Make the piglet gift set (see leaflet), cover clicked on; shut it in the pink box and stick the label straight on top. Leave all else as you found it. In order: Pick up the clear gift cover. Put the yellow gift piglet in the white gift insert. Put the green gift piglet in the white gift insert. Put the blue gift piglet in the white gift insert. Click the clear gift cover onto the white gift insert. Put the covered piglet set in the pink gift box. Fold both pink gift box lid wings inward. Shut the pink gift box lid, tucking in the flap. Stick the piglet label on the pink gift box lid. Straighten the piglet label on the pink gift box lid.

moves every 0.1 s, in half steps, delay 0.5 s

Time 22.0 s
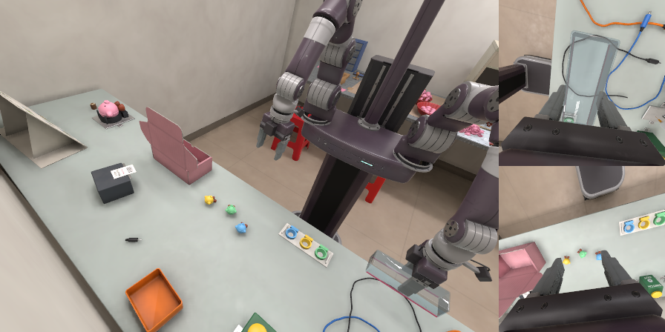C541 R529624405490599499573507432070e565516442 L624652314500600500440500420058e638538352

R426570498482504514500
R424566498480504515500
R428562499480502515500
R442548500483502511500
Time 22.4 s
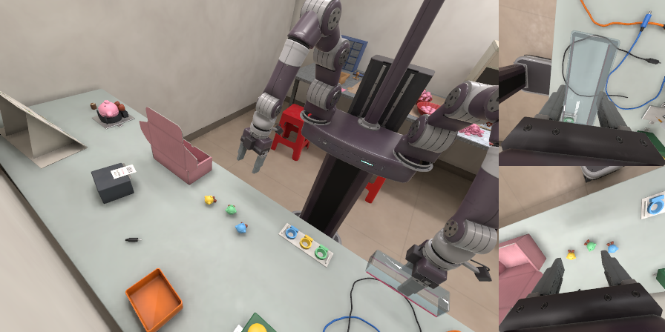C541 R510642404481598490569506428070e546528432 L624652314500600500440500420058e638538352

R458534502487502510500
R478516500
R494502500
R501498502499500503500
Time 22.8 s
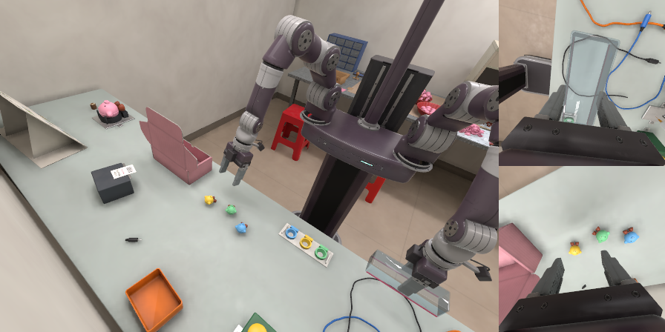C541 R496657403474594480567503426070e534539431 L624652314500600500440500420058e638538352

hold
hold
hold
hold
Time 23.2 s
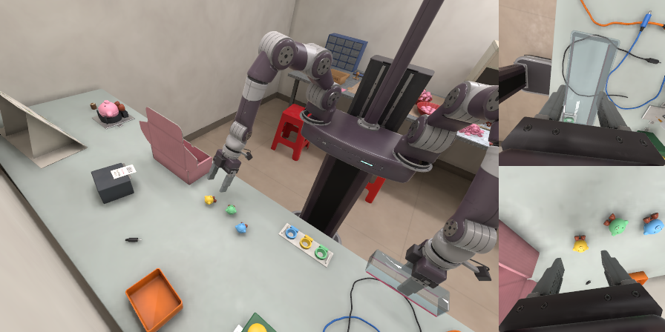C541 R487665403468590472566500425070e527548432 L624652314500600500440500420058e638538352

R494514496500506500497
R485532491500514500500e497538486 Le499500498
R480544489500516500497
R480550487500516500500
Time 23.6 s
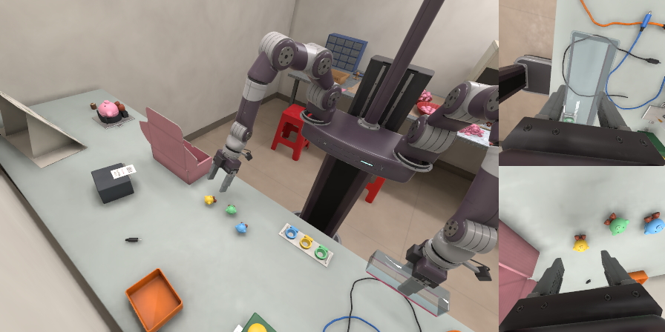C541 R487665403467590471566500425070e527548432 L624652314500600500440500420058e638538352

R482546488500512500500
R485540491501506502500
R486532493
R489528494498502501500
